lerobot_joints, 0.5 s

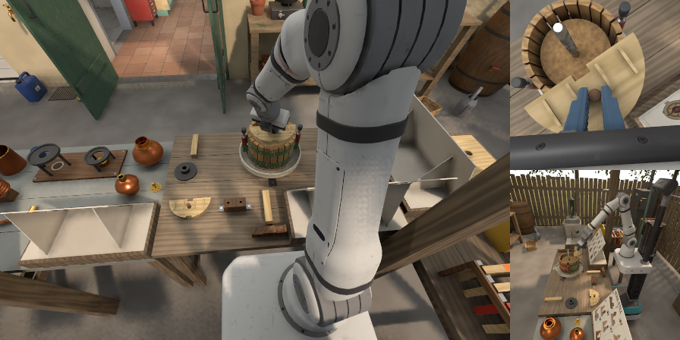R joints -11 15 122 -40 28 -106, 560 32 297, 39 -23 -89, -50 -86 0, 14. Torso joints 556. Base. Head -5 53. Camera -3 144 819, 60 -5 -80, -8 -100 0
{"j1.pos": -11.4, "j2.pos": 15.3, "j3.pos": 121.8, "j4.pos": -39.6, "j5.pos": 28.1, "j6.pos": -105.6, "grip.pos": 13, "t1.pos": 556.1, "forward.pos": 0.0, "left.pos": 0.0, "turn_left.pos": 0.0, "pan.pos": -4.7, "tilt.pos": 53.2}

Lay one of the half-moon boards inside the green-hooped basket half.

{"j1.pos": -9.2, "j2.pos": 24.3, "j3.pos": 118.0, "j4.pos": -47.6, "j5.pos": 23.1, "j6.pos": -98.6, "grip.pos": 0, "t1.pos": 556.2, "forward.pos": 0.2, "left.pos": 0.0, "turn_left.pos": 0.0, "pan.pos": -4.8, "tilt.pos": 53.2}
